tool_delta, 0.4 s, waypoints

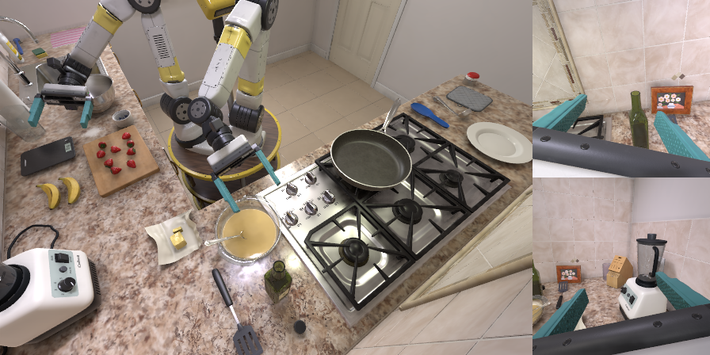R -619 451 550, 22 10 -97, -94 -26 -23, 110. L -35 488 315, 52 30 -80, -84 35 -42, 110. Camera 1732, -1 80 60, 100 2 0

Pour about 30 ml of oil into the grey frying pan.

R500500500500500500500 L439550559495487478500
